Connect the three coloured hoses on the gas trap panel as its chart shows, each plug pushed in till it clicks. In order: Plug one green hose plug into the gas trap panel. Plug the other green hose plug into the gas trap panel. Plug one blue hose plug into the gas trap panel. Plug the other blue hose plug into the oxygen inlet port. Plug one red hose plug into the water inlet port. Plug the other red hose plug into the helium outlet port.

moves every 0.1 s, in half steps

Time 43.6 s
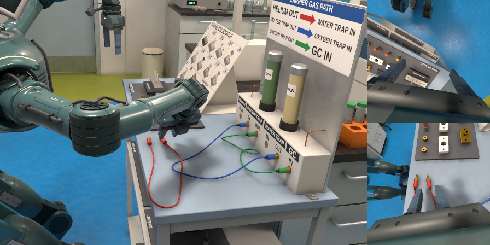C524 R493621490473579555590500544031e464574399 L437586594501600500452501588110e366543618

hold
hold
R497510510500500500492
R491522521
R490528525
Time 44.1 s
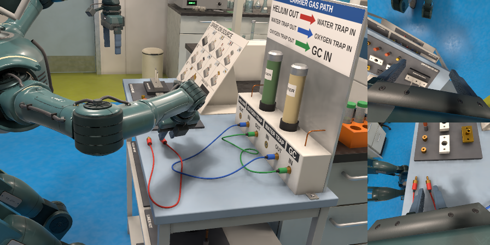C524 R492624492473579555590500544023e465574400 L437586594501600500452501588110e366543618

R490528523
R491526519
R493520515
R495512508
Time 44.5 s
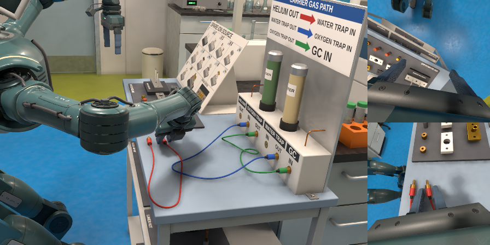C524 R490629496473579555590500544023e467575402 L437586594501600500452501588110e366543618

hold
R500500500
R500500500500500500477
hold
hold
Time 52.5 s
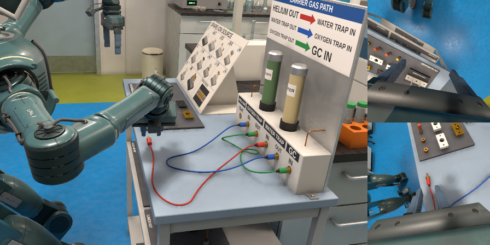C524 R482617484490579561599500516031e449581386 L437586594501600500452501588110e367543618

R495528520
R501514510
R500504504
hold
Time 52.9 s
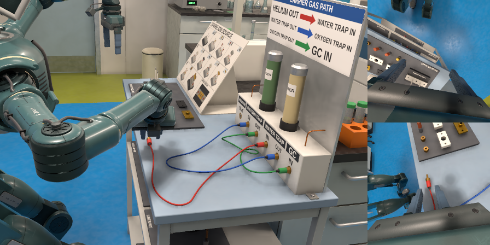C524 R481621487490579561599500516031e451580388 L437586594501600500452501588110e367543618

hold
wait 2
R499510510500500500492
R496522522
R494528526
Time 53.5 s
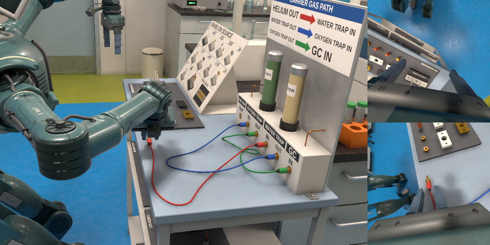C524 R481623489490579561599500516023e452580389 L437586594501600500452501588110e367543618

R496528526
R498524522
R497520516
R499512508
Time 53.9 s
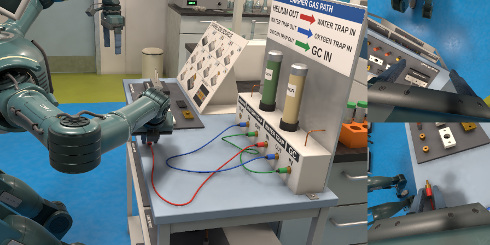C524 R480629494490579561599500516023e456579392 L437586594501600500452501588110e367543618

hold
hold
R500500500500500500477
hold
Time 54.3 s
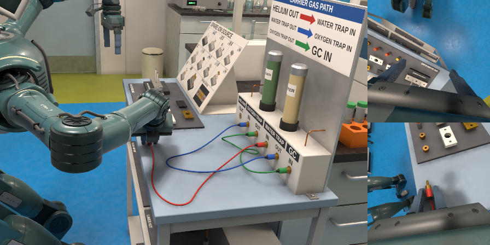C524 R480629494490579561599500516021e457579392 L437586594501600500452501588110e367543618

hold
hold
hold
hold
R500476500
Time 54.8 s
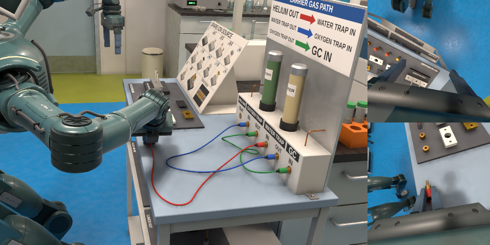C524 R480629494490579561599500516013e457579392 L437586594501600500452501588110e367543618

R502448502
R513432509500502500500
R527428520500508502500
R542452529500534502500
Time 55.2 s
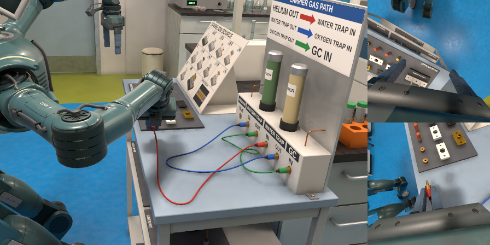C524 R483616496492579561599500513013e459576394 L437586594501600500452501588110e367543618

R555482534498560500500
R571496543500572500500e531468536
R584502550500574500500
R588504552500576500500
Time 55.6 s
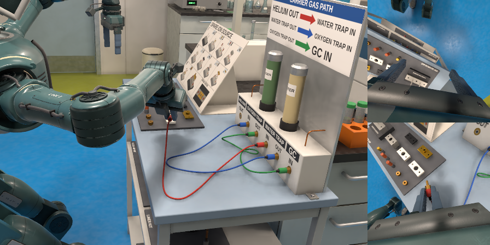C524 R498614505521580557593501464013e466569403 L437586594501600500452501588110e367543618

R588504552500578500500
R588504550500578500500
R586504548498576502500
R579506545498576502500e536470620
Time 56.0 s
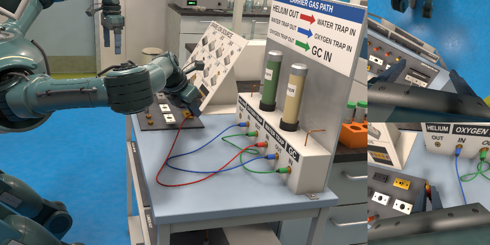C524 R518614517548580535558501419013e477562424 L437586594501600500452500588110e367543618

R573506539498572500500e526476618
R566510531500552498500e519496597
R558518524500528500500e513510567
R553522516500512500500e509516545
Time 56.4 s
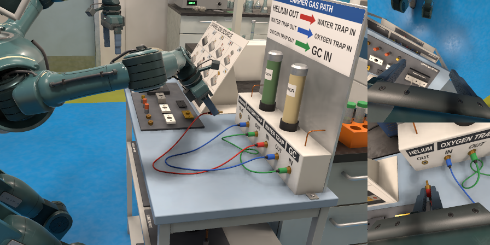C524 R533617524558580514523500403013e481560445 L437586594501600500452501588110e367543618

R547522513e506516530
R532518506
R516508503
hold
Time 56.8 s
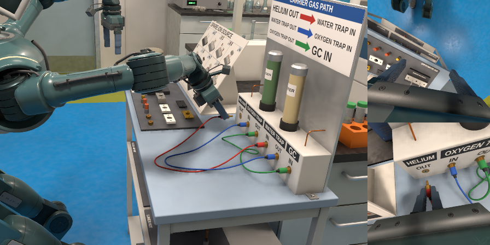C524 R540620526558580513521500402013e482563450 L437586594501600500452501588110e367543618

R500500500
hold
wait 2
R512500501
R522500502
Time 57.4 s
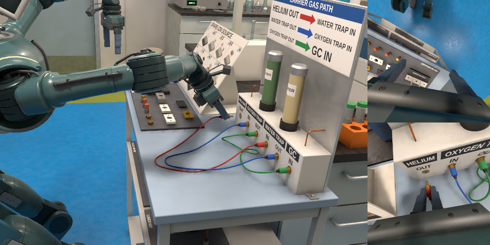C524 R541620526558580513521500402013e482563450 L437586594501600500452501588110e367543618

R524500504
R522498504500502500500
R520498503
R518500503
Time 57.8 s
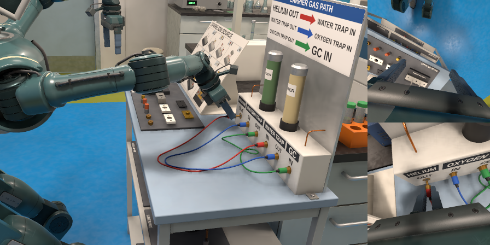C524 R546620527558580512520500402013e483564453 L437586594501600500452501588110e367543618

R518500503502500498500
R522500500502500496500
R528498500502500494500
R532498500501502492500
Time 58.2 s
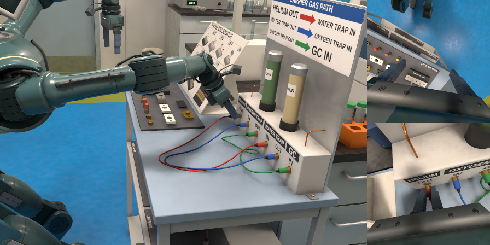C524 R548620527558580513521500402013e483565454 L437585594501600500452501588110e366543618

R538498499501504490500
R544498499503502488500
R544498499
hold
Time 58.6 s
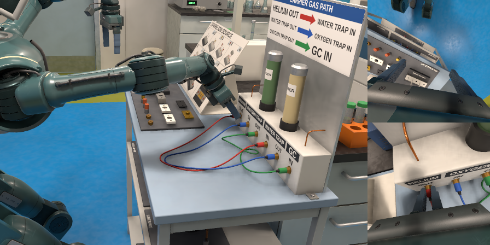C524 R550620527560579513521500402013e483566455 L436585594501600500452501588110e366543618

hold
R524498498502502494500
R512500497500502498500
R504500498500500500500
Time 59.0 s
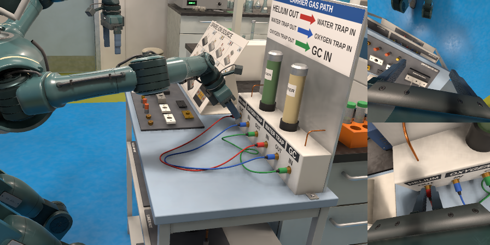C524 R550620527559580513521500402013e483566455 L437586594501600500452501588110e367543618

R498500498498500502500
R496500500
R496500500500500502518
hold
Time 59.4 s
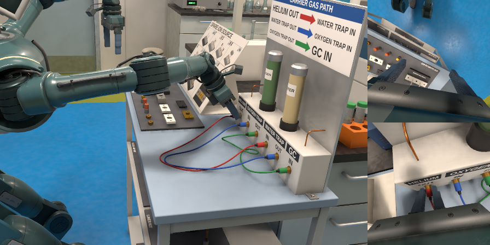C524 R550620527558580513521501402023e483565455 L437586594501600500452501588110e367543618

hold
hold
R498498498
R490486497
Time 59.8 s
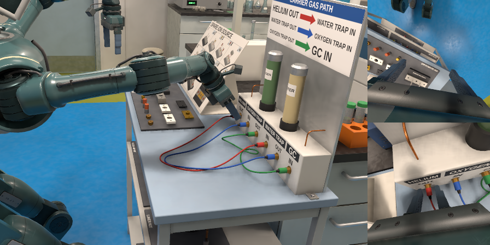C524 R549619527558580513521500402031e483565455 L437586594501600500452501588110e367543618

R480470495
R467454492
R459442491
R453436489e488460477
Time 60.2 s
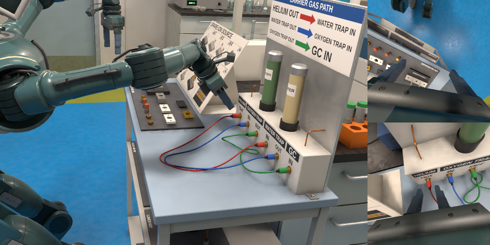C524 R541608526558580513521501402031e482560450 L437586594501600500452501588110e367543618

R451432489e484456477
R451432487
R453436487
R463452491
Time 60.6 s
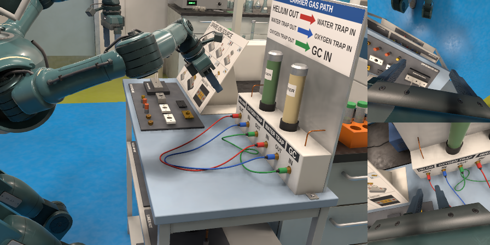C524 R531594523558580513521501402031e478552445 L437586594501600500452501588110e367543618

R478468496
R490486499
R498496500498500500500
hold
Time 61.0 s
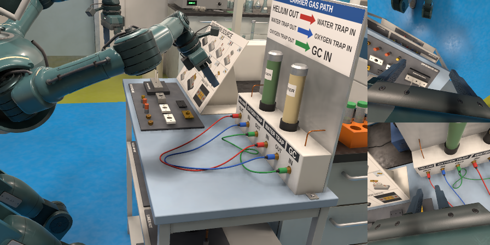C524 R529591523558580512521500402031e477550444 L437586594501600500452501588110e367543618

hold
hold
hold
hold
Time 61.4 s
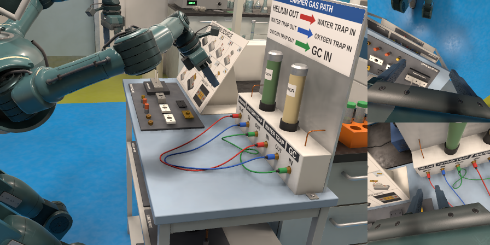C524 R529591523558580512521500402031e477550444 L437586594501600500452501588110e367543618

hold
hold
hold
hold
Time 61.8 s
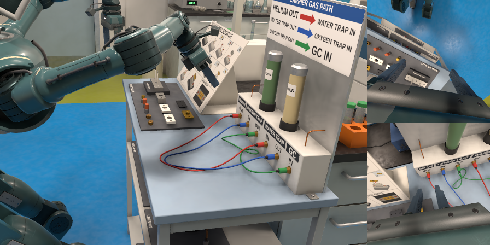C524 R529591523558580512521500402031e477550444 L437586594501600500452501588110e367543618

done
